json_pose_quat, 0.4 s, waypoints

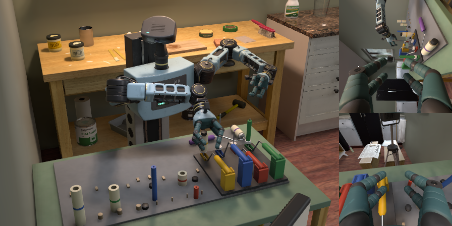R 628 -142 178, 83 -32 -47, -36 -93 0, 37, tips 18 -27 131, 19 27 131, -19 27 131, -19 -27 131. L 363 310 177, 49 -87 -1, -2 0 -100, 34, tips 18 26 131, 19 -25 130, -19 -25 131, -19 25 131. Base. Camera 1610 -910 950, -76 46 -46, 53 85 -1
{"right": {"position": [0.628, -0.142, 0.178], "rotation": [0.094, 0.842, -0.157, 0.508], "gripper": 0.037, "thumb": [0.018, -0.027, 0.131], "index": [0.019, 0.027, 0.131], "middle": [-0.019, 0.027, 0.131], "ring": [-0.019, -0.027, 0.131]}, "left": {"position": [0.363, 0.310, 0.177], "rotation": [0.175, -0.186, 0.685, -0.682], "gripper": 0.034, "thumb": [0.018, 0.026, 0.131], "index": [0.019, -0.025, 0.130], "middle": [-0.019, -0.025, 0.131], "ring": [-0.019, 0.025, 0.131]}, "base": [0.000, 0.000, 0.000]}

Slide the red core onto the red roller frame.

{"right": {"position": [0.677, -0.236, 0.104], "rotation": [0.123, 0.832, -0.203, 0.501], "ring": [-0.019, -0.028, 0.131]}, "left": {"gripper": 0.035}}
